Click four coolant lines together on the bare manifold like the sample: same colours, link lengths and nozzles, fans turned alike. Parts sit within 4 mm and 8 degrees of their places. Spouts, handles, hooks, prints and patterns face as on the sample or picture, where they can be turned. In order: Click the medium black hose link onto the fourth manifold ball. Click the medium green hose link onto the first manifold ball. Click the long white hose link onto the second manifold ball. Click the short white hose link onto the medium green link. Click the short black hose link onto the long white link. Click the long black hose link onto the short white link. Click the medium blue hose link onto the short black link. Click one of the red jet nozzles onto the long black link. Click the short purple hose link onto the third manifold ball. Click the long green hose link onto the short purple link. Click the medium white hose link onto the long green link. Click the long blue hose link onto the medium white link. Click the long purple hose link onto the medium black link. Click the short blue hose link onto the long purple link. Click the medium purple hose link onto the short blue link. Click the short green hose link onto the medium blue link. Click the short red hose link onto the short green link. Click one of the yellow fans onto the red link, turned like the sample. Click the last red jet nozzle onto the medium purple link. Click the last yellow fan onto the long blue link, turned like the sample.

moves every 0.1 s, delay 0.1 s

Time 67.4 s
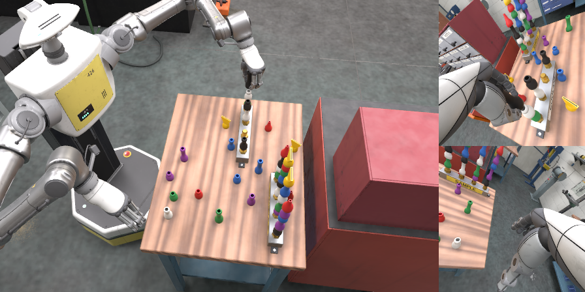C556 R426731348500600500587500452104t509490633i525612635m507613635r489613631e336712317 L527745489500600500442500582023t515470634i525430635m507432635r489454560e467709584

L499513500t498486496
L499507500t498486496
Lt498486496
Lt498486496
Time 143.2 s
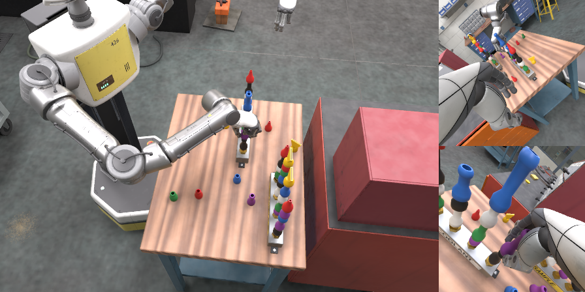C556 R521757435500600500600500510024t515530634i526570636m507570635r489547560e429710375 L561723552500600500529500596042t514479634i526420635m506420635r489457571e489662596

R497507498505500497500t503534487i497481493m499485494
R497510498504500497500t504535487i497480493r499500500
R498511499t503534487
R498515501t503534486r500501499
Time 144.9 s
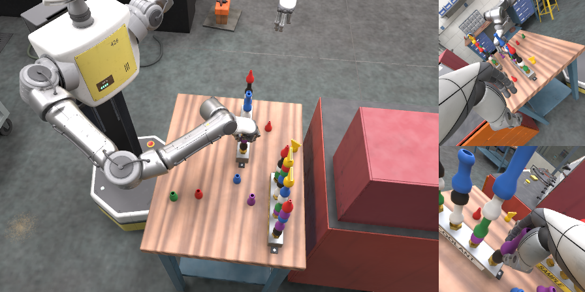C556 R520763435503600505599496510022t515531634i526569636m507569634r489547560e426715374 L561723552500600500529500596042t514479634i526420635m506420635r489457571e489662597

R498500501500500500500t500499500i499500500m501500500
R498498502497500502500i499501500m500501500
R499494502495501503500e509493508
R499485502496501502500t500499500i500500499m500500499e508490506
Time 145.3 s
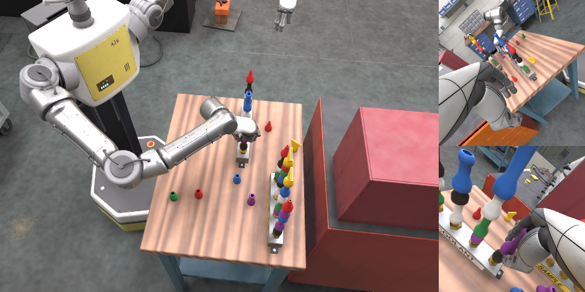C556 R520763435502600504599498510026t515529634i526572636m507571635r489547560e427714374 L561723552500600500529500596042t514479634i526420635m506420635r489457571e489662597

R499477499498501500500t500498499i500502499m500502499e505488502
R504482487499502500500t499494500i500507500m500507500r500499503
R509498474500504500500t499493500i500508500m500509501r500497506
R510518465501504500500m500506501r500497507
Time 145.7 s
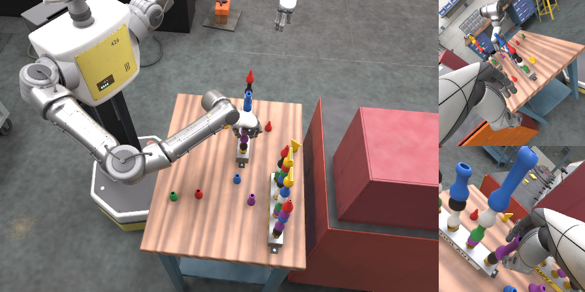C556 R521756433500600500600500508031t515527633i526574635m507573634r489547561e429710375 L561723552500600500529500596042t514479634i526420635m506420635r489457571e489662596

R505532462500504500500m500503501r500498507
R493537461500504500500r500499505
R482534463500504499500
R475529469500503499500r500500502e473520482
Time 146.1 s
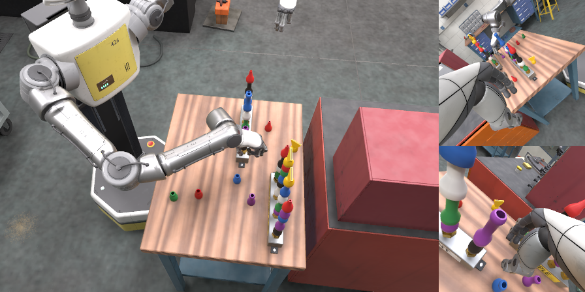C556 R524767418499600500600501502042t514522634i526580635m507580635r489543569e424715371 L562723551500600500529500596042t514479634i526420635m506420635r489457571e489662597

R474524476500503500500e476518486
R481521486500503500500
R490518494
R496511498
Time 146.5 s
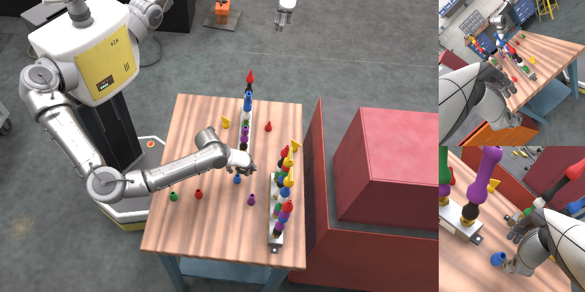C556 R514778408500600500600500497042t514521634i526580635m507580635r489543571e413722364 L561723552500600500529500596042t514479634i526420635m506420635r489457571e489662597

hold
hold
hold
hold
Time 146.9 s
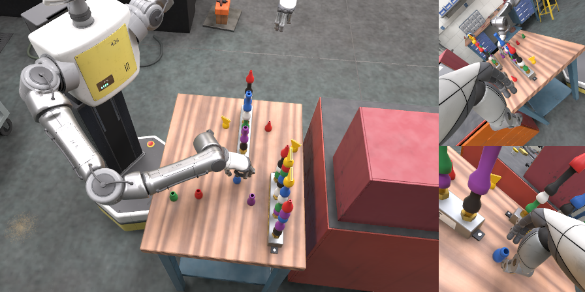C556 R514781407500600500600500497042t514521634i526580635m507580635r489543571e412724364 L561723552500600500529500596042t514479634i526420635m506420635r489457571e489662597

R499510500
R500520500499501500500
R499525500
R499521501500500500500t500501500i500499500m500498500
